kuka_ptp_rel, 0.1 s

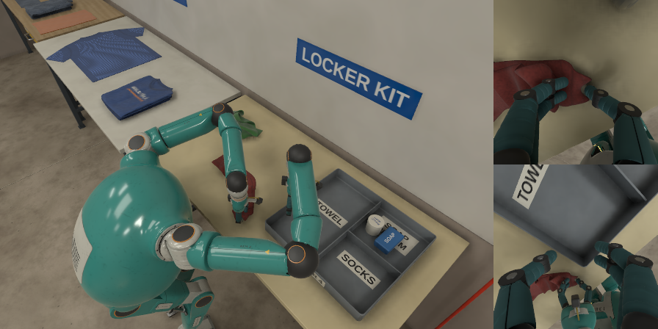R joints 121 77 -64 108 -72 103 12, 482 -212 952, 0 0 -100, -64 -77 0, 56, tips 0 -37 145, 12 36 147, -12 36 146. L joints 134 25 -85 110 -82 86 -17, 348 -72 820, 10 13 -99, -63 -76 -16, 24, tips 0 22 145, 12 -19 147, -12 -21 147. Torso joints 333. Base. Camera 38 -748 1856, 31 62 -72, 88 -48 -3

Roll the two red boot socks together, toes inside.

L: PTP_REL {A1 -0.10, A2 0.24, A3 -0.06, A4 0.08, A5 -0.08, A6 -0.02, A7 -0.17}
L: GRIP(16.1)
L: SET_thumb({thumb_x 0.0, thumb_y -1.4, thumb_z -0.1})
L: SET_index({index_x 0.0, index_y 1.7, index_z 0.0})
L: SET_middle({middle_x 0.0, middle_y 1.4, middle_z 0.0})
